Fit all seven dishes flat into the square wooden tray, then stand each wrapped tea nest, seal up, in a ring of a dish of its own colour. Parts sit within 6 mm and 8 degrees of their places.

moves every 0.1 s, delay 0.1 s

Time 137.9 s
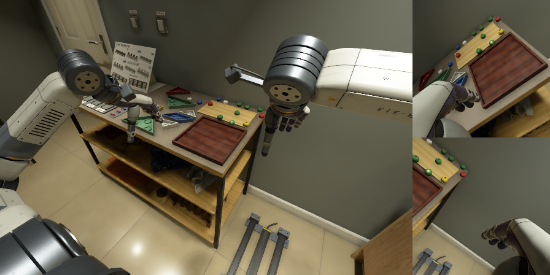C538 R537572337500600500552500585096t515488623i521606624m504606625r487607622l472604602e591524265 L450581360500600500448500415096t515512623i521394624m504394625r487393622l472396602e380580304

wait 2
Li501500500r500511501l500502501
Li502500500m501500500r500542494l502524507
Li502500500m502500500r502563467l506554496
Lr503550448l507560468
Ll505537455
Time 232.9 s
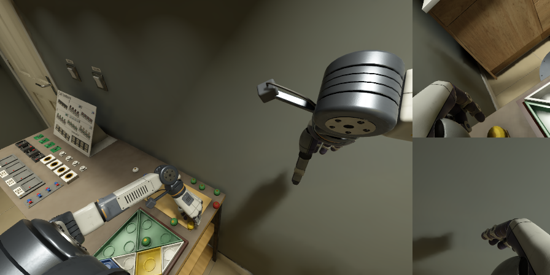C538 R548572316500600500559500580096t515488623i521606624m504606625r487607622l472604602e604522252 L480675337500600500415500553020t515477624i515428625m506457574r490460566l479461560e403618298

L502506500t500504500i499497500
L504512500
L504515499i500498500
L501514500
L500512500
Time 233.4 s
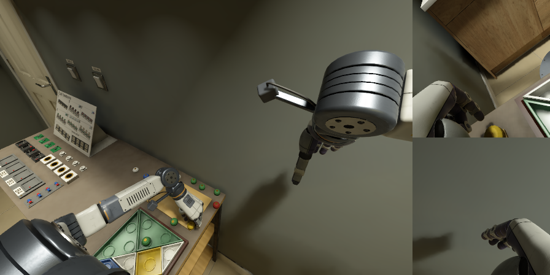C538 R548572316500600500559500580096t515488623i521606624m504606625r487607622l472604602e604522252 L481679337500600500415500553025t515481624i515425625m506457574r490460566l478461560e405620297

L500509500
L500505500
hold
hold
hold
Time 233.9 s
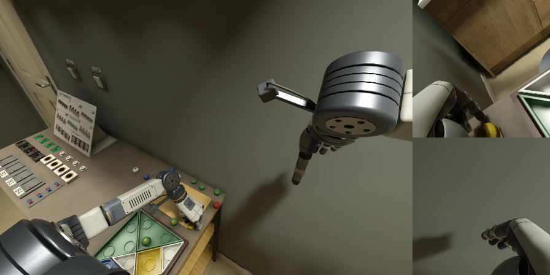C538 R548572316500600500559500580096t515488623i521606624m504606625r487607622l472604602e604522252 L481683337500600500415500553025t515481624i515425625m506457574r490460566l478461560e406621297

L500501500t500494500i500505500
hold
L500502500i500505500
Lt500496500i500505500
L500498500t501490498i501511498m500500499r500500499l500499499
L500493500t502474492i503525491m500500497r500500497l501499498
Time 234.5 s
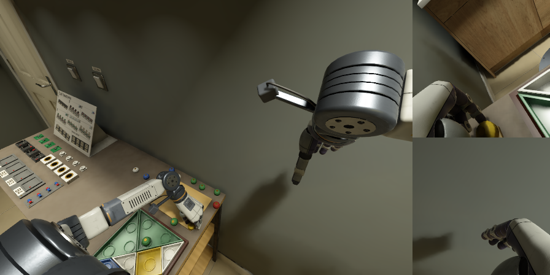C538 R548572316500600500559500580096t515488623i521606624m504606625r487607622l472604602e604522252 L481683337500600501415500552016t515475624i515432626m506457574r490460566l478461560e406621297

L500483500t504464485i506534484l501499497
L499475499t503473490i505526489m500500497r500500497
L492474492t501481494i503518494m500500497r500500497l501500498
L482478482499499500500t500490498i500510497m500500497r500500497l500500498
L472484473499498500500t502490498m500500497r500500497l500500498e466483478
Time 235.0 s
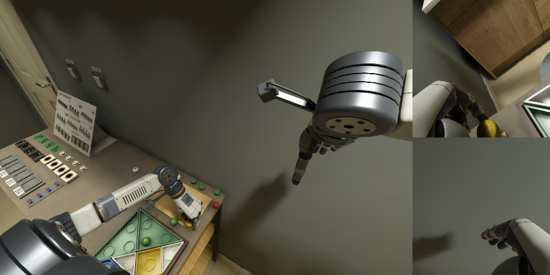C538 R548572316500600500559500580096t515488623i521606624m504606625r487607622l472604602e604522252 L479674335500600501415500553012t514473624i518434625m506457569r490460561l479460556e402618297

L466488467500498500500t503492498i500508498m500500497r500500497l500500498e462479471
L464493464500498500500m500500497l500499498
L464497464500498500500t502490498i501509498m500500497r500499498l500499498
L464501464499498500500t501486497i502513497l500499498
L464504465499498500500i502513496m500499498r499499499
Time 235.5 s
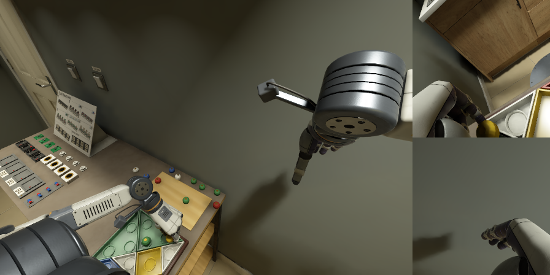C538 R548572316500600500559500580096t515488623i521606624m504606625r487607622l472604602e604522252 L462669318500600501413500549014t516473624i515434625m507456565r490459558l479459553e384606284

L467507468499498500500t501485496i502516496r499499499l500499499
L471510472500498500500t501488497i502513497m500499499l500499499e486486463
L479510479r500499499e493493471
L486510486t500494499i501506499r500499499
L493512493t499496499i500504499r500499500
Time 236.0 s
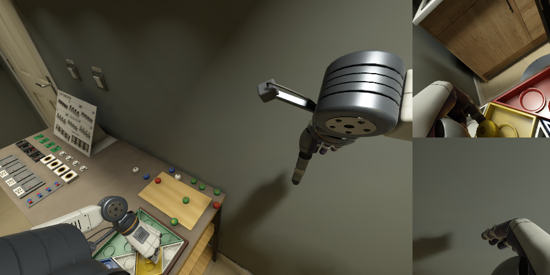C538 R548572316500600500559500580096t515488623i521606624m504606625r487607622l472604602e604522252 L448673305501600500412500547014t516473624i516434625m507455563r490458556l478458551e374597266

L497516498t500497499i500504499m500500502r500500501l501501501
L500516500t500497499i500503499m500500503r500501502l501501502
L500513500m500501503r500501503l501501503
L500507500t501495499i501505499m500501502
Lt500492499i501508498r500499500l500500501
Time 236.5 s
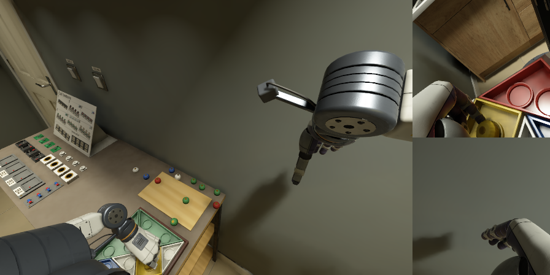C538 R548572316500600500559500580096t515488623i521606624m504606625r487607622l472604602e604522252 L446680303500600500412500547015t515474624i515433625m507456566r490459559l479459553e375599264

Lt500491498i501510497m500499498r500499498l500499498
hold
Lt501490498m500499498r500499498
Lt501495499i501505499m500501500r500500499
L500501500t500499500i500499500m500501501r500500501l500500501
Lt500502500i500497500
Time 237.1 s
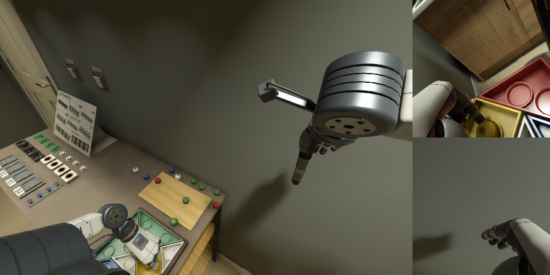C538 R548572316500600500559500580096t515488623i521606624m504606625r487607622l472604602e604522252 L446680303500600500412500547014t515474624i515434625m507455564r490457557l478458552e375600264

L500498500500499500500t500504500i500496500m500500501
L500491500
L500483500t500503500m500500502r500501502l500501501
L502479505502501499500i500499500m500500505
L506480515504501498500m500500506l501502503
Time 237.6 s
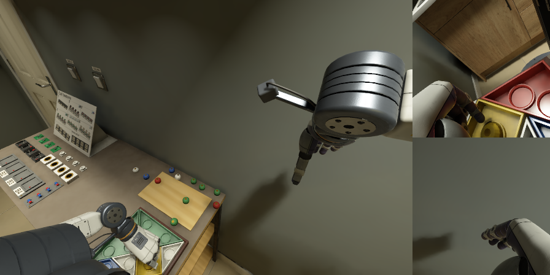C538 R548572316500600500559500580096t515488623i521606624m504606625r487607622l472604602e604522252 L447677303500600500411500546020t515478624i515429625m507456566r490458559l478459553e375598264

L511485526507500496500m500500506r500500502l500501503
L515489536511500495500
L516493541513501494500r500500502l500500502
L517497543513501493500m500500501r500500502
L517502543513501493500l501500502
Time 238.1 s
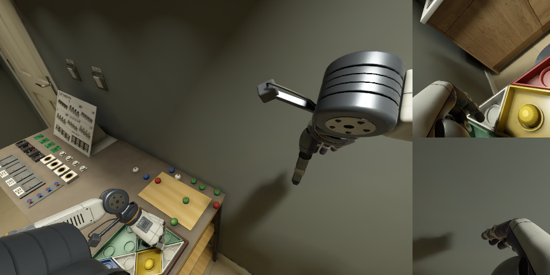C538 R548572316500600500559500580096t515488623i521606624m504606625r487607622l472604602e604522252 L452669317507599514412500547021t515478624i515428625m507456573r490458562l478460557e376599268

L517508543513500493500r500500502
L515514538512500494500
L513518531510500495500r500500502l500500501
L509516520507501496500r500501501l500501501
L504509509r500501501
